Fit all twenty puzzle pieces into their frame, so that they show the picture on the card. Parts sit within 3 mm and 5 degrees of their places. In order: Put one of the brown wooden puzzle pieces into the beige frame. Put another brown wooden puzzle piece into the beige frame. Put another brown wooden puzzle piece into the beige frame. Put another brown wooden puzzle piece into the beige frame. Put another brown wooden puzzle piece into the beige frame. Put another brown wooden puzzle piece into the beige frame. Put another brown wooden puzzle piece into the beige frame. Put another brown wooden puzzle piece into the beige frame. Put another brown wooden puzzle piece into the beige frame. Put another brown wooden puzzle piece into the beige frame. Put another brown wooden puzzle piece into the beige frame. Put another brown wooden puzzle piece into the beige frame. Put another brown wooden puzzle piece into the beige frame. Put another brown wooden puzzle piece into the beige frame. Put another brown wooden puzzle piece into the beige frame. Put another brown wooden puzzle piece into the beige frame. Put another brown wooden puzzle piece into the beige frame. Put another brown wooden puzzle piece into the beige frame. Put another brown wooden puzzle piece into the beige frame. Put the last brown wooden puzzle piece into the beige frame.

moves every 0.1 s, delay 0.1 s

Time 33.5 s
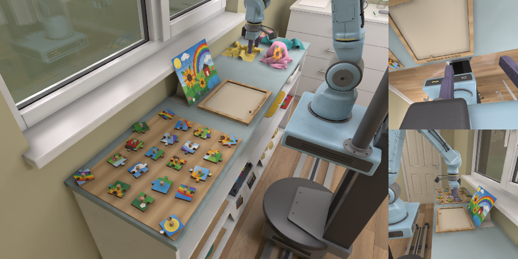C539 R563625528500600500551500586072e611521490

hold
B500502500
B500509500
B500518500
B500526500
B500534499
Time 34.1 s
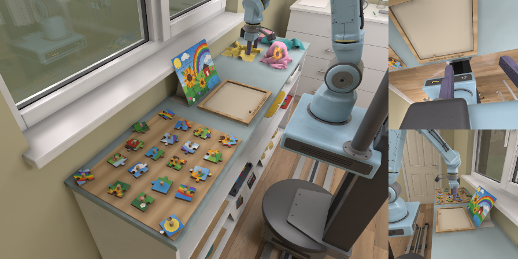C539 R560625524500600500551500586072e609521486

B500542499
B500549499
B500555499
B500559499
B500563499
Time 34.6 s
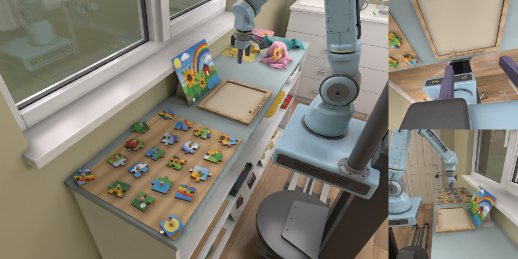C539 R547625502500600500551500586072e597521466

B500566499
B500566499
B500567499
B499566499
B499564499
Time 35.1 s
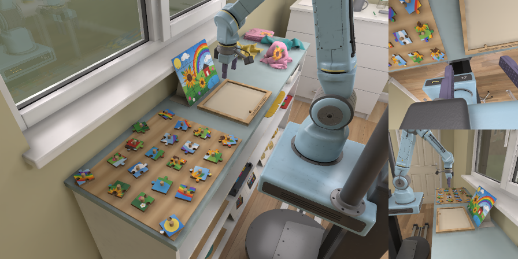C539 R528625471500600500552500586072e579521435

B500561499
B500557499
B500552499
B500545499
B499538500
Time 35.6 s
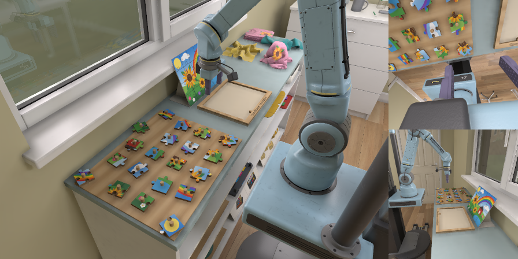C539 R513624444500600500552500585072e562521407

B499530500
B500523500
B500515500
hold
hold
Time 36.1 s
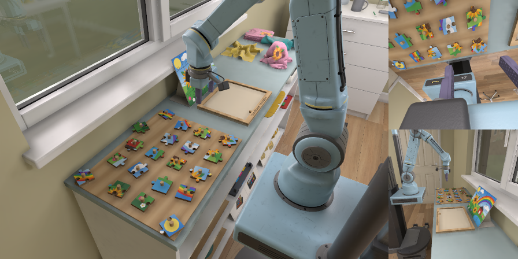C539 R506624433500600500552500585072e555521394

hold
hold
hold
hold
R500502498500499500460
R499504495500498500460
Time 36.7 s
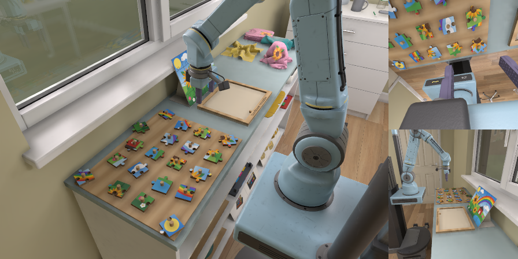C539 R506625433500600500552500585072e555521394

R497509486500494500460
R495514477500490500463
R493519466500486500500
R491524458500482500500
R490528452500479500500
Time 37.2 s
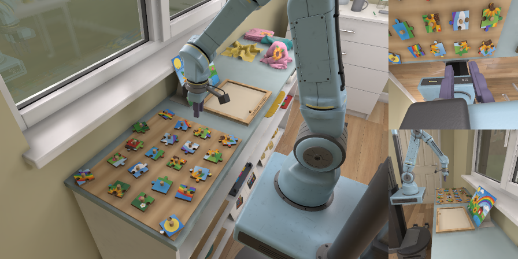C539 R504632421500600500536500593025e552521393

R490530449500478500500
R490531449500478500500
R490533450500479500500
R490533452500480500500
R491531457500482501500
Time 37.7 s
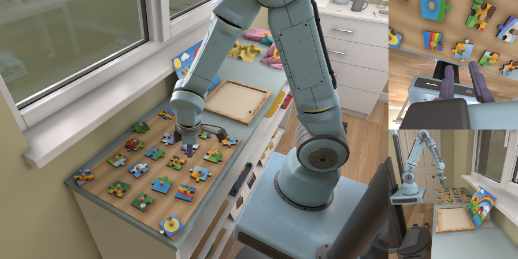C539 R498649393501600500495500600025e538526388

R494529467500486501500
R496526478500490500500
R498521489499495500500
R499517496499498500500
R500512499
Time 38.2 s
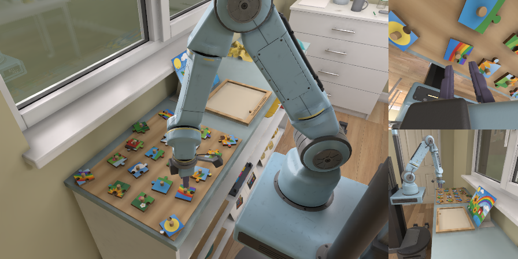C539 R495663380500600500475500597025e523534382

R499507499
R500503500
R500501501
hold
hold
R500502500
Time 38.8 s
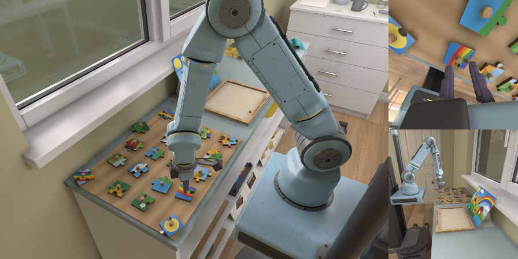C539 R495666380500600500475500597025e519537382

R501505501
R501508501
R501510501
R500512501
R500512501
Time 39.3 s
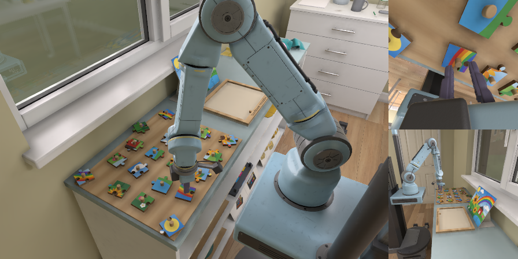C539 R496670381500600500475500597025e516539382

R500509500
R500505500501500501483
R500502501
R499501502500500500500
R499500502
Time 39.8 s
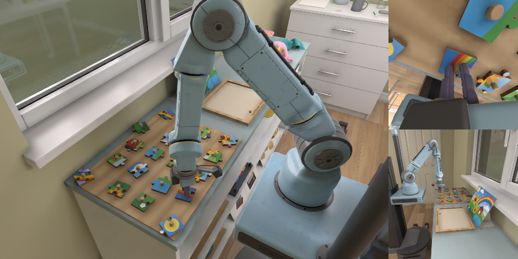C539 R496674381500600500475499597011e512543381

R500499501500500500496
R500496500500500500496
R500493500
R500492500
R500492500
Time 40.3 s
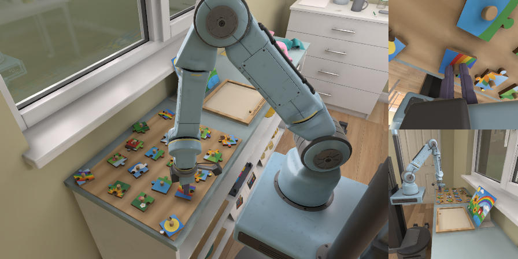C539 R495672381500600500475500597010e514541382

R500495500
hold
hold
R500497500
R501492503500501500500
R504487511500504500500
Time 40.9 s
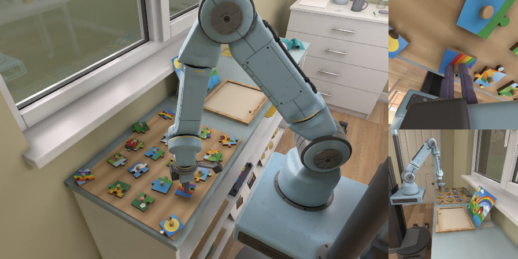C539 R495669381500600500475500597010e516539382

R506484521500506500500
R510485533500510500500
R514487544500514500500
R516492553500517500500
R517497558500518500500
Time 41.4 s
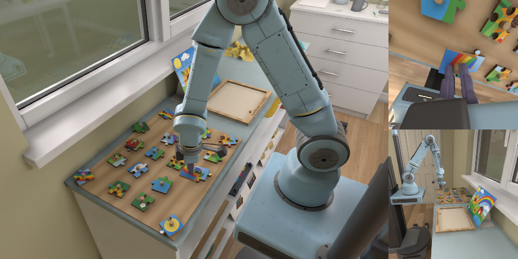C539 R500662395500600500491500600010e526533392

R517500559500518499500
R518500559500518499500
R518500560501518500500
R518500559501518500500
R518500558500518500500
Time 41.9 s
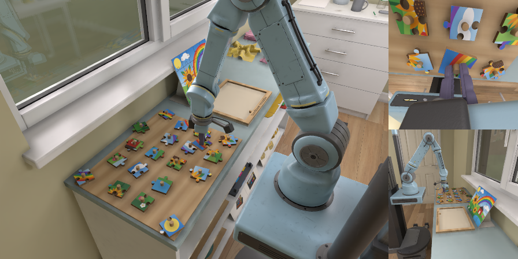C539 R510661428500600500525500597010e535534412

R518500558500518500500
R518500558500518500500
R518500558500518500500
R518500559501518500500
R518500558501518500500
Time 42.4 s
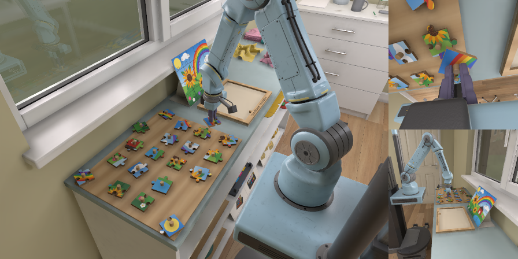C539 R520661460500600499557500582010e543538429

R518500559500518500500
R518500559500518500500
R518500558501518500500
R518500558501519500500
R517500558500518500500
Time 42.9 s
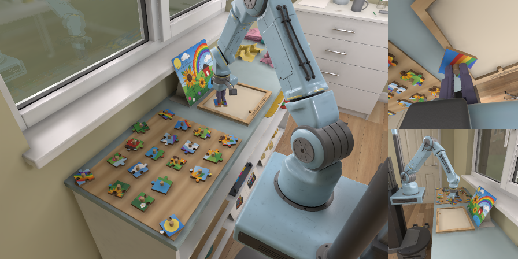C539 R530661492500600500581500558010e548548443

R517500559500518500500
R518500559500518500500
R518500558501518500500
R517500555501517500500
R516500551500516500500
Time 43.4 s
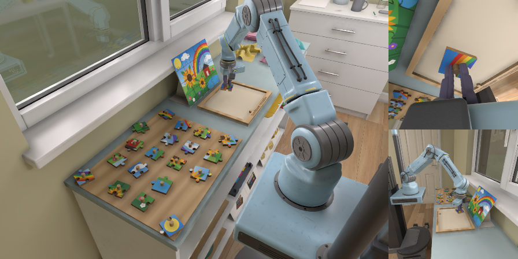C539 R539661525500600500596500527010e552564459

R513502543500514500500
R511505536501511500500
R506508524501507500500
R504511513500504500500
R501512505
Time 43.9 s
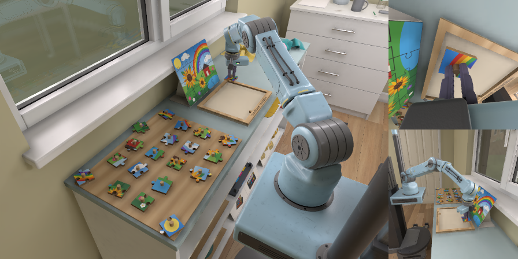C539 R546663546500600499600500504010e556585470

R501512502
R500510500
R500506500501500500500
hold
R500501500
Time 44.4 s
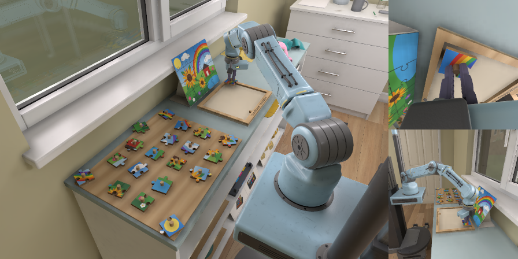C539 R546669548500600500600500503010e556589472

hold
R500500500
hold
R499501500
R498503501
R498504501
R499504501
R499503500
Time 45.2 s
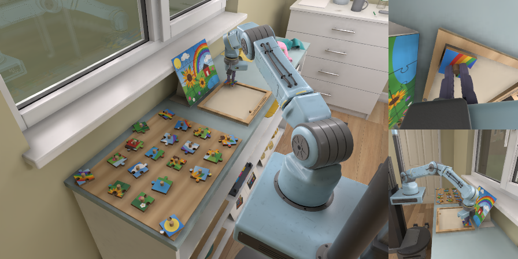C539 R546670548500600500600500502010e556591472

R499504500
R500504500
R500505500
R500504500
R499503500
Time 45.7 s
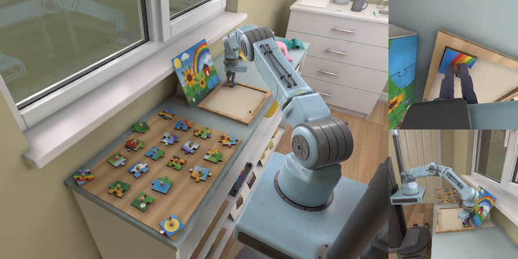C539 R546672548500600500600500502010e556592472

R499502500
hold
hold
R500499500500500500514
hold
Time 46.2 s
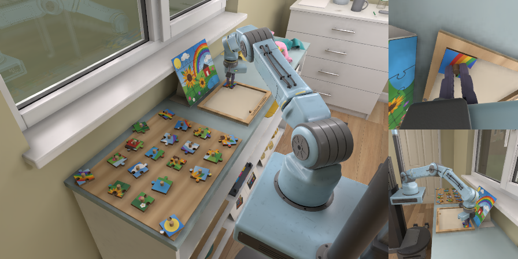C539 R545673548500600500600500502010e555593472

R500498500
R499498500
R499495500
R499492500
R498486499
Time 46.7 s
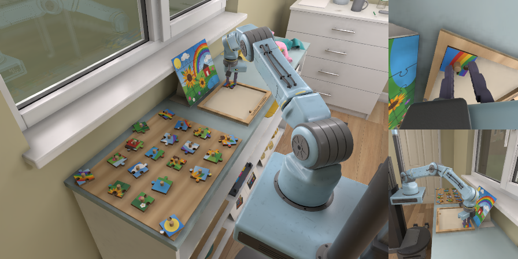C539 R545671548500600500600500502024e555592472

R495481496500499500500
R488480488501497500500
R479483479502494500500
R468488469503492500500
R461494462504490500500
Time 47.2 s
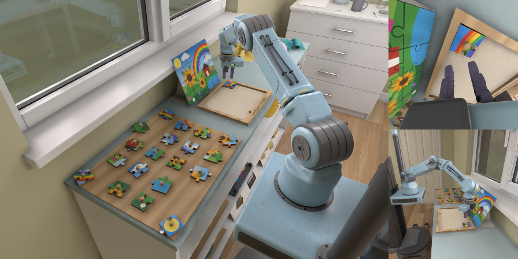C539 R538662541500600503600500509024e552581467

R456498457505489501500
R454499453504488501500
R455499453504488501500
R454500454504488501500
R454500455504488502500
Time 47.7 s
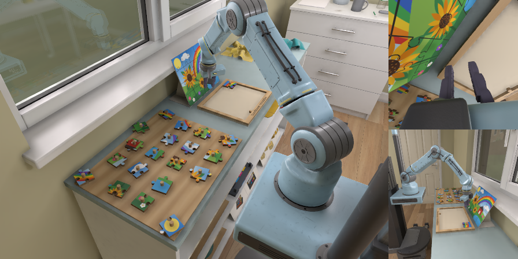C539 R513661516497599511595500530024e539562452

R452500455504488502500
R451500456504488502500
R450500458504488502500
R452501463504489502500
R455503469503490502500
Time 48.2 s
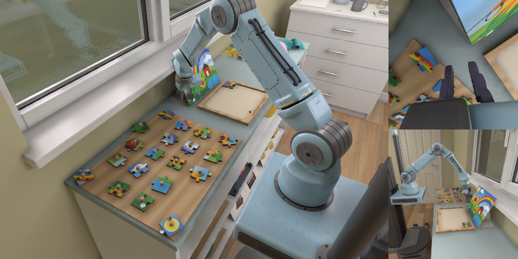C539 R487661493490598517586500551024e527555437

R464507478502493502500
R474509487502495502500
R485510494501497501500
R493510499
R498508501
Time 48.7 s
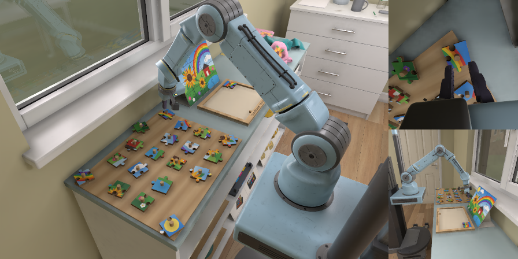C539 R472665484486597519580500560024e518558430

R499506501
hold
hold
hold
hold
R500502500
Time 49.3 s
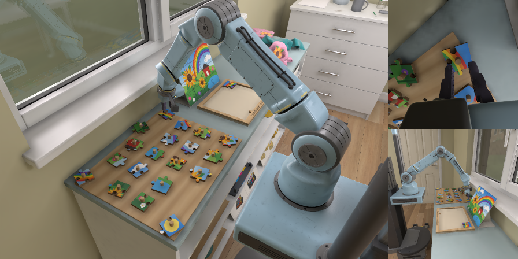C539 R471667484486597519580500560024e517560431

R500504501
R500506501
R499508502
R499509502
R499509502
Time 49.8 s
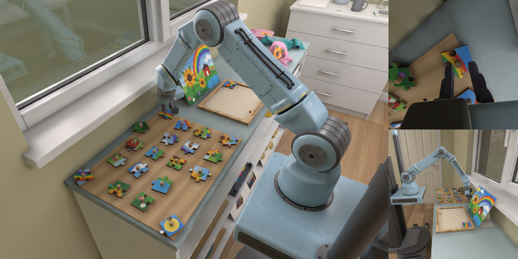C539 R471671485486597519580500560024e516562432

R499507501
R499504501500500500483
R501502501
R502501501
R501500500
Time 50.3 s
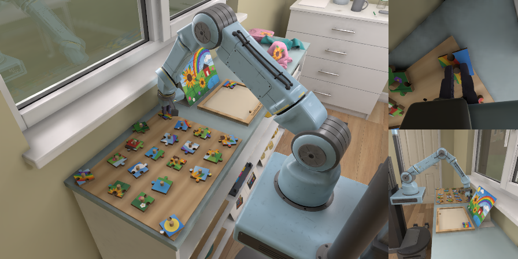C539 R471673486486597519580500560011e515564434

R501499500
R501496499500500500496
R501493499
R501492498
R501493499
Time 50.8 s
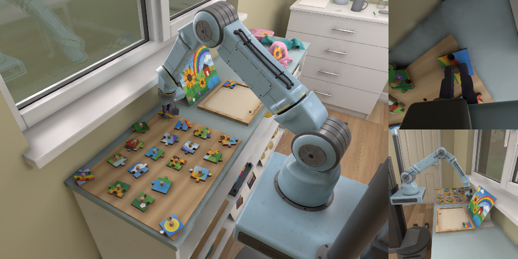C539 R472671485486597519580500560010e516563433

R500495499
hold
R500500500
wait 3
R501497500500499500500
R504493499500498500500
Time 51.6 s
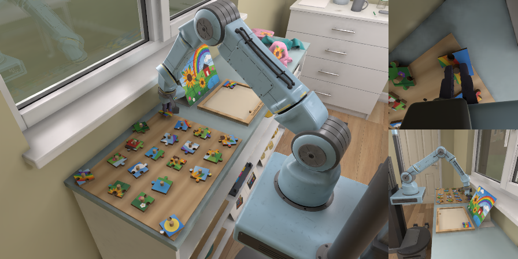C539 R472669485486597519580500560010e517561432

R511487498500494500500
R520484499500490500500
R531485503500483500500
R540488507500477500500
R545492511500474500500
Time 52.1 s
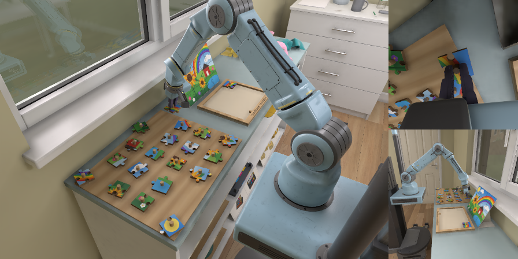C539 R480663485483597517569500572010e527554435

R546496515500472500500
R545500520499470500500
R544500524499470500500
R544500528500470500500
R540500532500470501500
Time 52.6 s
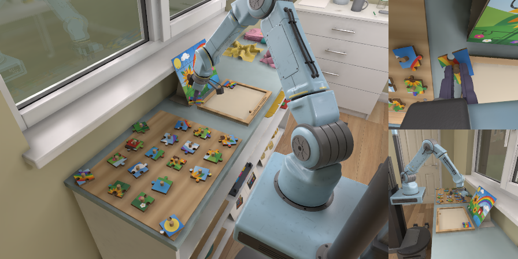C539 R505661494477597505522500598010e556552451

R537501536500470501500
R535501539500470500500
R533500540500470500500
R531500541500470500500
R529501542500470500500
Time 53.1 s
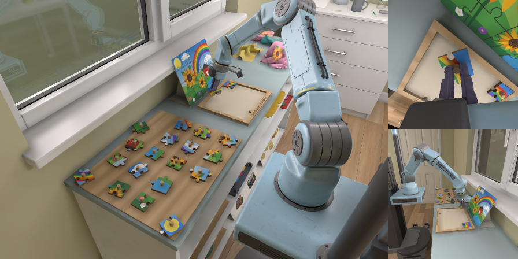C539 R525661514477597492465500594010e578565464

R528501541500471500500
R523503533500476500500
R518505525500482500500
R511509516500488500500
R506512508500494500500
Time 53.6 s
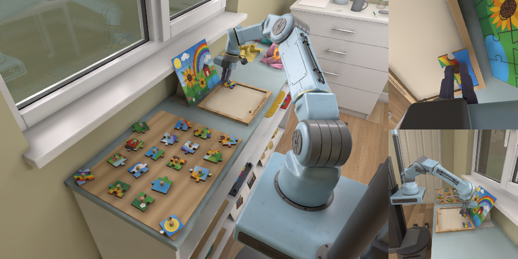C539 R539662534483597482426500567010e580584473

R502512503
R501512501501499500500
R500510500
R500507500
hold
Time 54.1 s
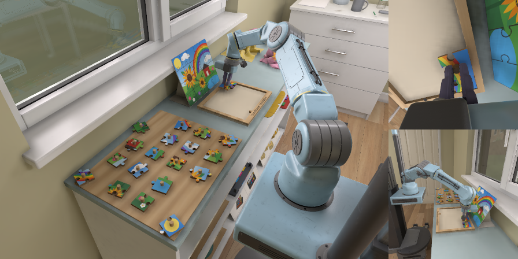C539 R541668536484597481422499563010e579590475

R500501500
hold
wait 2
R500501499
R500503499
R500503500
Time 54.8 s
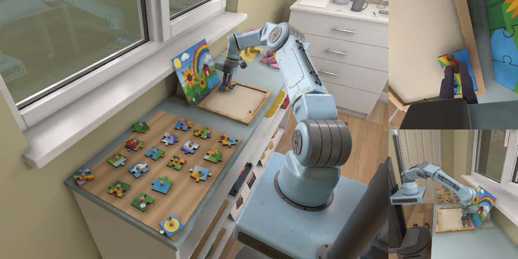C539 R541669536484597481422499563010e579590475

R500504500
R500504500
R500504500
R500504500
R500503500
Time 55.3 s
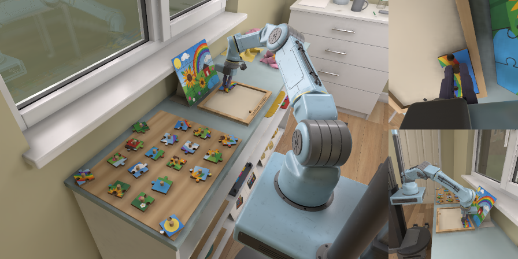C539 R541671536484597481422499563010e579592476

R500502500
hold
hold
hold
R500499500500500500515
R501499500500500500514
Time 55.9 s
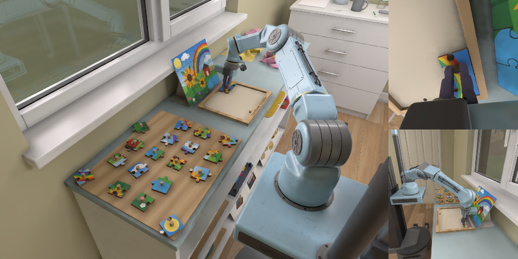C539 R541672536484597481422499563010e579592476

R501498499
R501498499
R500495499
R500492500
R499486499
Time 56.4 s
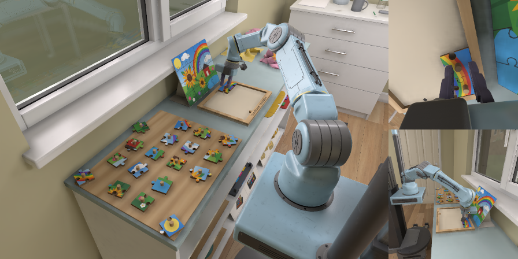C539 R541671535484597481422499563025e580591475

R497482496500502500500
R491481487501507499500
R484483479502511498500
R475489468502517497500
R469495460502521497500
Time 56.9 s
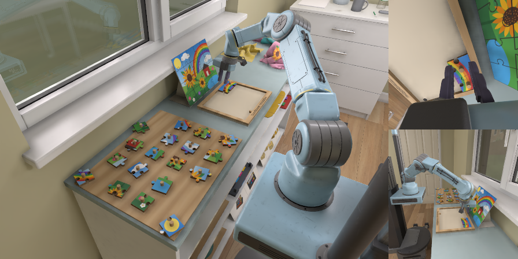C539 R536662528484598485431499572025e580580472

R467498456503523497500
R465499454503525496500
R465500453502525496500
R465500453501525496500
R465500452500526495500
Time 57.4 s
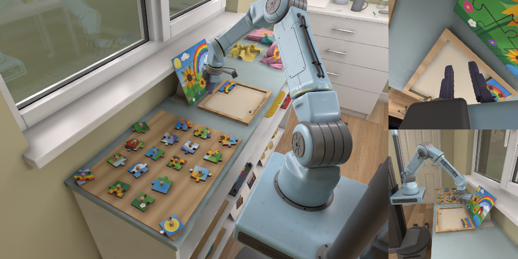C539 R517661503487599497470499595025e568560460

R465500452500526495500
R465500452500525495500
R466500453500525495500
R468501455499523495500
R471503459499521496500
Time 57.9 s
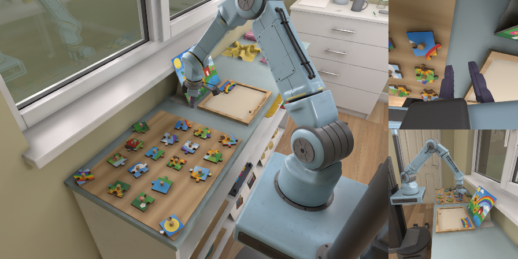C539 R498661477495600501517500599025e544550443

R478507469499516497500
R485510479499511498500
R492511489499506499500
R496510495500503499500
R499508499
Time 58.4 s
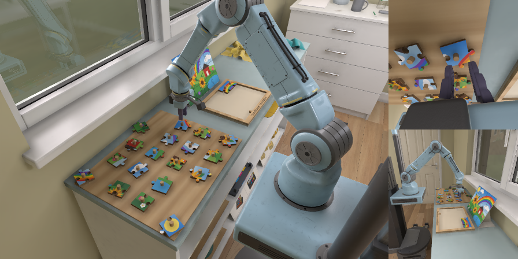C539 R489666465500600500539500592025e530550434

R500505500
R501503501
hold
R500500500
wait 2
R500502500
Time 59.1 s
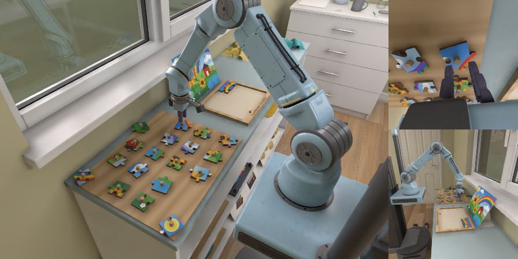C539 R489668465500600500540500592025e529552435

R500504500
R500506500
R499508500
R499510499
R500510499
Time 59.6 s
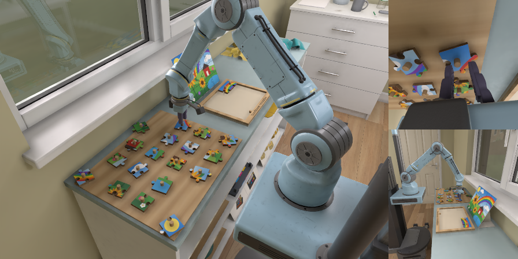C539 R489670465500600500540500592025e528553435

R500507500
R500504500500500500483
R500502501
R501501502
R501499501
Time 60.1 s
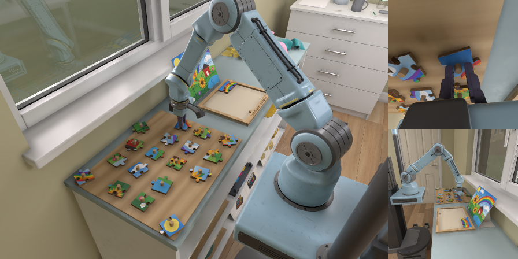C539 R489674465500600500540500592012e526556436

R500498500
R500496500
R500493500500500500496
R500492500
R500493500
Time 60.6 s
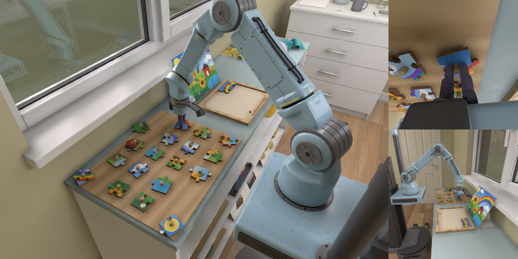C539 R489672465500600500540500592011e527554436

R500496500
hold
hold
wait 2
R501496501
R502492503
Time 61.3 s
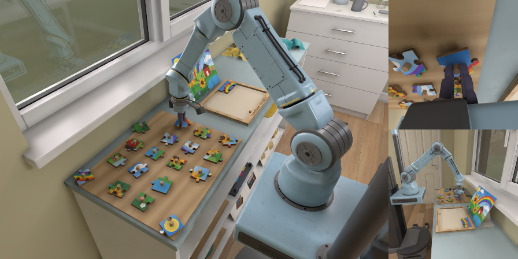C539 R489670465500600500540500592010e528553435

R506487509
R511484516500502500500
R519484526500504500500
R526487536500504500500
R530493543500504500500
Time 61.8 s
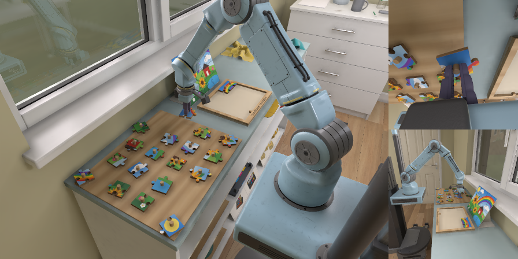C539 R496662474500600501543499590010e534550437

R532498545500505500500
R533500546500506500500
R534500546500506500500
R534500546500506500500
R533500547500506500500
